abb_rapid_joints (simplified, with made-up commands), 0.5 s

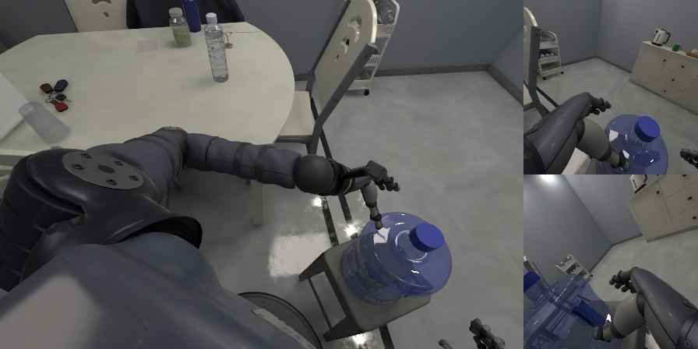R joints -24 55 -25 94 -140 -27 -100, 398 -298 669, 44 84 -31, 88 -47 1, 84, tips 15 -3 124, 21 96 126, 4 96 126, -13 96 122, -28 96 106. L joints 39 39 -65 124 16 -54 104, 474 -8 836, 8 -73 -67, -99 -11 0, 96, tips 15 9 124, 21 -102 126, 4 -103 126, -13 -104 122, -28 -102 103. Torso joints 615. Camera 104 46 1315, 43 36 -82, 64 -77 0
T_ROB_R: MoveAbsJ [-24.3,55.4,-25.5,93.5,-139.6,-27.3,-100.2], v10, fine, tool0;
T_ROB_R: g_MoveTo 83.5;
T_ROB_R: Set_thumb [14.6,-2.5,124.3];
T_ROB_R: Set_index [21.5,96.0,125.8];
T_ROB_R: Set_middle [4.1,96.0,125.5];
T_ROB_R: Set_ring [-12.9,95.8,121.7];
T_ROB_R: Set_little [-27.6,95.6,106.5];
T_ROB_L: MoveAbsJ [38.8,39.4,-65.2,123.8,16.5,-54.1,104.3], v10, fine, tool0;
T_ROB_L: g_MoveTo 96.0;
T_ROB_L: Set_thumb [14.9,9.5,123.8];
T_ROB_L: Set_index [20.7,-101.6,125.6];
T_ROB_L: Set_middle [3.9,-103.3,125.5];
T_ROB_L: Set_ring [-12.7,-103.6,122.0];
T_ROB_L: Set_little [-27.5,-102.4,103.3];
Set_torso [615.1];

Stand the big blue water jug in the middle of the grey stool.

T_ROB_R: MoveAbsJ [-24.7,56.0,-25.3,93.6,-139.5,-27.8,-99.9], v10, fine, tool0;
T_ROB_R: g_MoveTo 83.4;
T_ROB_R: Set_thumb [14.6,-2.5,124.4];
T_ROB_R: Set_index [21.4,96.1,125.8];
T_ROB_R: Set_middle [4.1,96.4,125.5];
T_ROB_R: Set_ring [-12.8,95.5,121.6];
T_ROB_R: Set_little [-27.7,95.7,106.4];
T_ROB_L: MoveAbsJ [39.1,40.1,-64.9,124.4,17.4,-54.1,104.2], v10, fine, tool0;
T_ROB_L: Set_thumb [15.5,8.8,124.2];
T_ROB_L: Set_index [20.6,-102.5,125.6];
T_ROB_L: Set_middle [3.9,-102.8,125.4];
T_ROB_L: Set_ring [-12.7,-103.3,121.9];
T_ROB_L: Set_little [-27.6,-101.7,103.8];
